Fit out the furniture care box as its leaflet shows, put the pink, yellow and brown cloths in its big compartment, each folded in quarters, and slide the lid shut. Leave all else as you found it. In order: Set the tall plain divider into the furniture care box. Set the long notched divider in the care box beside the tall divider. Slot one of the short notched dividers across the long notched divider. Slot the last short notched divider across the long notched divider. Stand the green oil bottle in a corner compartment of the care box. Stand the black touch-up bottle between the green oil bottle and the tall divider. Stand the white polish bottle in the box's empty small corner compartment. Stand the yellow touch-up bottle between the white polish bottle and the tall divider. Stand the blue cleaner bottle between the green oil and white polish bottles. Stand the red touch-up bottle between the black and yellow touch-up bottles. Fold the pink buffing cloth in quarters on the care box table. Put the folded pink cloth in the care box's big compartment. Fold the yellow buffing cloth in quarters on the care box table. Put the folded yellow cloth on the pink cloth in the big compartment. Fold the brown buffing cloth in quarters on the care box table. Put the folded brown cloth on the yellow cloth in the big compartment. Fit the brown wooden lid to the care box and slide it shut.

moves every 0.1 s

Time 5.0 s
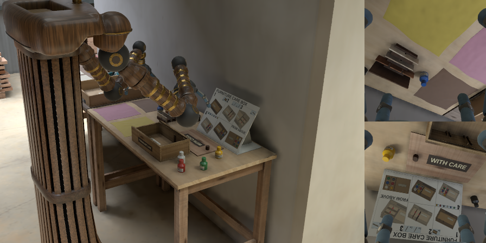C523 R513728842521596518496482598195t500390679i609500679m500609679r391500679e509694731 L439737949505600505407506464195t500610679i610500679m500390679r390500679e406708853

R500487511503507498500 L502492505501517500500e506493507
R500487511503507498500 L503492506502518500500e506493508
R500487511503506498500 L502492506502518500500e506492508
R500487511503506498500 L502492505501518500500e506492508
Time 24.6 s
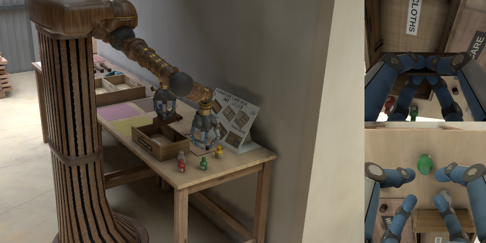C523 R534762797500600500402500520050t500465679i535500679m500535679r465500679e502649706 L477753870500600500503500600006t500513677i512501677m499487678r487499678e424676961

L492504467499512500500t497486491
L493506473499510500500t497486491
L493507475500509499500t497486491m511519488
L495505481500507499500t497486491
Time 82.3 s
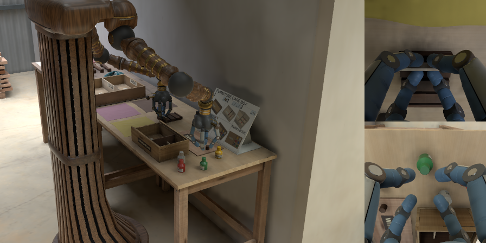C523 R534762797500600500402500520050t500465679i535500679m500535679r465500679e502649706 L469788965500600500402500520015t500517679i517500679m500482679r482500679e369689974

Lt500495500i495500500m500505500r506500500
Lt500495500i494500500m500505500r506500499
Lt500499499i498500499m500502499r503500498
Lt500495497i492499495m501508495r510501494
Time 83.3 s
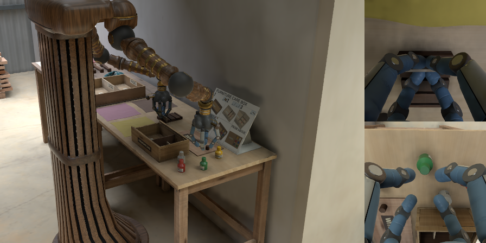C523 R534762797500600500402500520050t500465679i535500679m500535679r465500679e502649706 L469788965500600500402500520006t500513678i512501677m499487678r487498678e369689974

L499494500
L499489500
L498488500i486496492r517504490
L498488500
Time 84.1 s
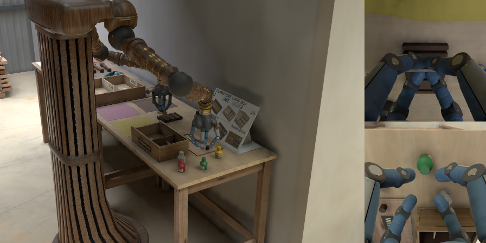C523 R534762797500600500402500520050t500465679i535500679m500535679r465500679e502649706 L469776965500600500402500520006t500513678i512501678m499487678r487499678e367684977

L500481485500501500500
L501484472500502500500
L502485465500503500500i486495492m503514491r516506490
L502486464500503500500
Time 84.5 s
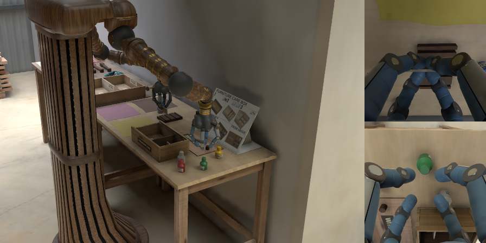C523 R534761797500600500402500520050t500465679i535500679m500535679r465500679e502649706 L470769955500600500403500523006t500513678i512501678m499487677r487499678e369684977

L502486464500503501500e515500498
L502486465500503500500e516499498
L502486465499503500500e516501497
L502487465499502500500t499489494i486494492r516507490
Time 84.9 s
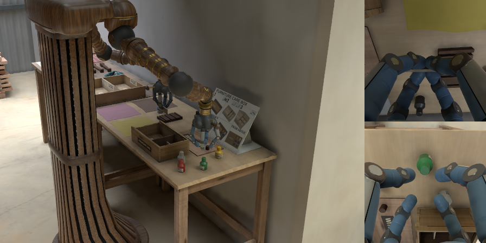C523 R534762797500600500402500520050t500465679i535500679m500535679r465500679e502649706 L472763939500600500404500527006t500513678i512501678m499487677r487499678e374684976

L501492461500503500500
L500497457500503500500
L499499454499503500500
L499499455499503500500m504514492r516508490
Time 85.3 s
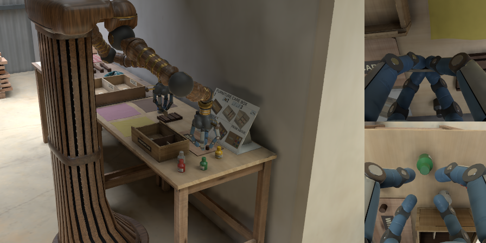C523 R534762797500600500402500520050t500465679i535500679m500535679r465500679e502649706 L473760921500600500405500531006t500513678i512501678m499487677r487499678e382688972

L499500455500504500500e524508487
L499500455500504500500
L500499455500503500500
L500499455499503500500
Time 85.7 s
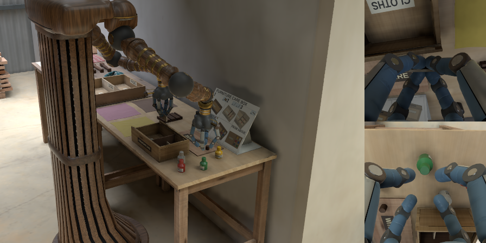C523 R534762797500600500402500520050t500465679i535500679m500535679r465500679e502649706 L474760901500600500407500536006t500513678i512501678m499487677r487499678e392692965

L499499455499504500500
L499499456500504499500t499489493i487493492r516509490
L499499456500503499500
L499499455499503500500e526507476
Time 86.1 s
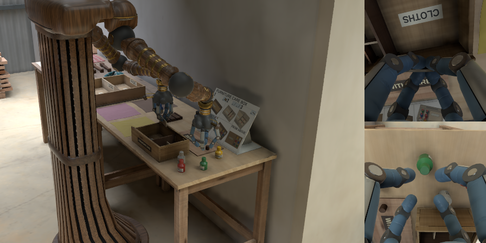C523 R534762797500600500402500520050t500465679i535500679m500535679r465500679e502649706 L474760881500600500409500541006t500513678i512501678m499487677r487499678e402697956

L499500455500503500500e527505475
L500500455500503499500
L500499455499503499500
L499499456499504500500t499489493m505515491r516510490
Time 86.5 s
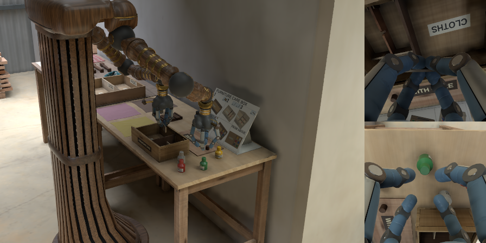C523 R534762797500600500402500520050t500465679i535500679m500535679r465500679e502649707 L475760861500600500411500545006t500513678i512501678m499487677r487499678e413700944

L499499456499504499500
L499500457500503499500e524502471
L499503467500503499500
L500506477
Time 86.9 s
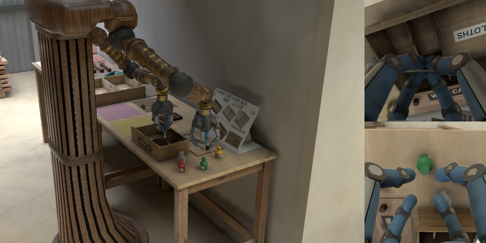C523 R534762797500600500402500520050t500465679i535500679m500535679r465500679e502649707 L476761844500600501413499550006t500513678i512501678m499487677r487499678e423701932

L500507482499502500500
L499507484499502500500t499489493i487492492
L499504490499502499500
hold
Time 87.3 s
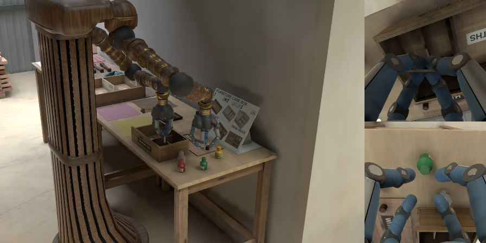C523 R534762797500600500402500520050t500465679i535500679m500535679r465500679e502649707 L476764837500600500415500552006t500513678i512501678m499487677r487499678e425702927

hold
Lt499489493m506514491
L498500500t499489493i487491492
L498502500t499489493
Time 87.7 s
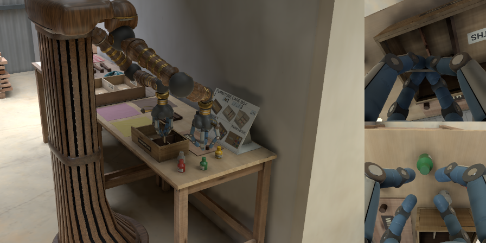C523 R534762797500600500402500520050t500465679i535500679m500535679r465500679e502649707 L476764837500600500415500552006t500513677i512501678m499487677r487499678e425702928

L499504500t499489494
L499505501t499489494
L498505501t499489494
L498505501t499489493
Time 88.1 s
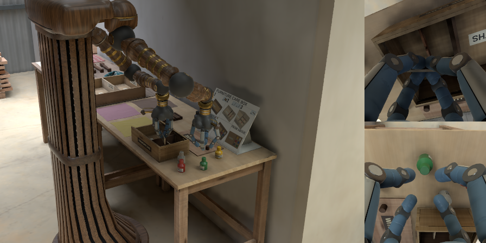C523 R534762797500600500402500520050t500465679i535500679m500535679r465500679e502649707 L476766837500600500415500552006t500513678i512501678m499487677r487499678e424702927

L499505501t499489493
L499505500t499489493
L499505500t499489493
L498505501t499489493
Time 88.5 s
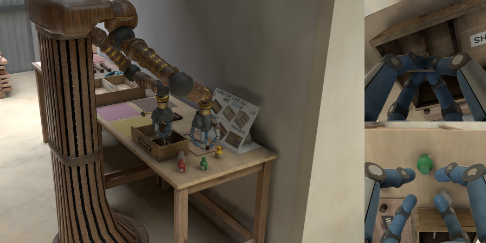C523 R534762797500600500402500520050t500465679i535500679m500535679r465500679e502649707 L476769837500600500415500553006t500513677i512501678m499487677r487499678e424703927

L498505501t498489493
L498505501t498489493
L499505501t498489494m507514492
L499504500500499500500t498489494
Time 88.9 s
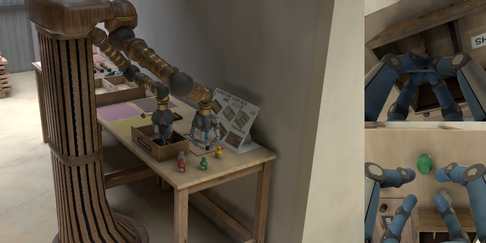C523 R534762797500600500402500520050t500465679i535500679m500535679r465500679e502649707 L476771837500600500415500552006t500513677i512501678m499487677r487499678e423704927

L499504500500495500500t498489493
L498504500500492500500t498489493
L498505500500491500500t498489493e497503496
L499505501500491500500t498489493
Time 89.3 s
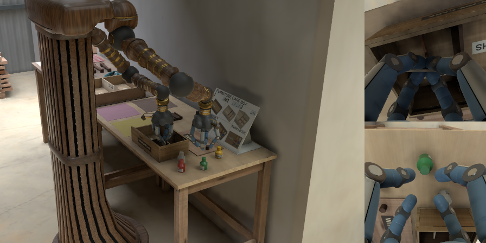C523 R534762797500600500402500520050t500465679i535500679m500535679r465500679e502649707 L476774837500600500410500544006t500513677i512501678m499487677r487499678e421705926

L499504501500491500500t498489493i487490492
L499504500500491499500t498489493
L498504499500491499500t498489493
L499504500500491500500t498489493
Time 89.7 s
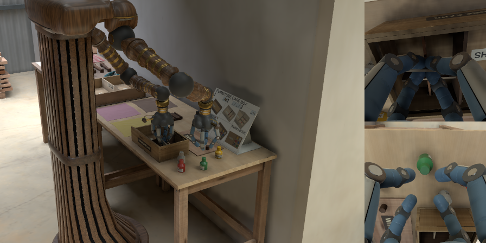C523 R534762797500600500402500520050t500465679i535500679m500535679r465500679e502649707 L476776837500600500405500531006t500513677i512501678m499487677r487499678e418708924

L499504500500491500500t498489493
L499505499500492500500t498489493
L499505500500495499500t498489493
L499505500t498489493
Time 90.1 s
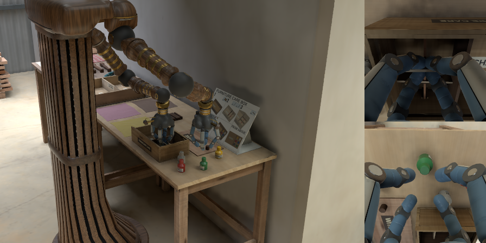C523 R534762797500600500402500520050t500465679i535500679m500535679r465500679e502649707 L476778837500600500402500520006t500513677i512501678m499487678r487499678e416710922

L498505500t498489493
L498505500500500500500t498489493
L499505500t498489494
L499505500t498489494m508515491
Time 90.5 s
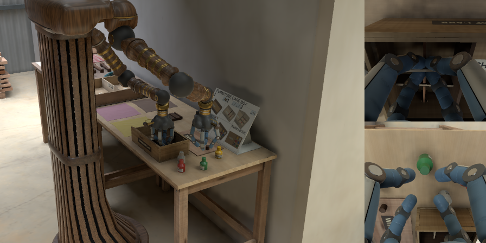C523 R534762797500600500402500520050t500465679i535500679m500535679r465500679e502649707 L476781837500600500402500520006t500513677i512501678m499487678r487499678e415710922

L499505500t498489493
L499505500t498489493
L499505500t498489493
L499505500t498489493
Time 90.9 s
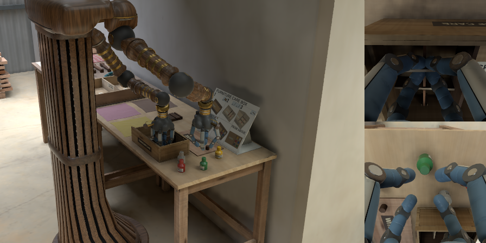C523 R534762797500600500402500520050t500465679i535500679m500535679r465500679e502649707 L476783837500600500402500520006t500513677i512501678m499487677r487499678e415711921

L499504500t498489493
L499499500t498489493
Lt498489493
Lt498489493
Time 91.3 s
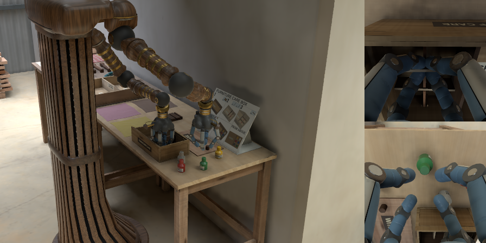C523 R534762797500600500402500520050t500465679i535500679m500535679r465500679e502649707 L476783837500600500402500520006t500513677i512501678m499487677r487499678e415711921

Lt498489493
Lt498489493
Lt498489494
Lt498489494
L499501500t498489493
Lt498489493
L498502500t498489493
L498503500t498489493
L499499500t498489493
Lt498489493m509514491
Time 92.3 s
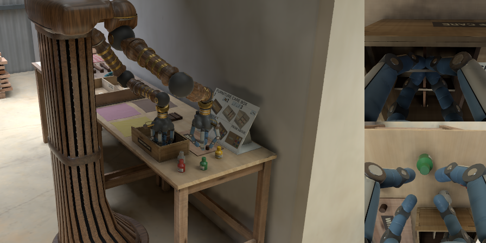C523 R534762797500600500402500520050t500465679i535500679m500535679r465500679e502649707 L476783837500600500402500520006t500513677i512501678m499487677r487499678e415711921

Lt498489494
Lt498489494
Lt498489493
Lt498489493
Lt498491495i490496494m504512493r513504492
Lt499497499i496497498m503505498r505503498
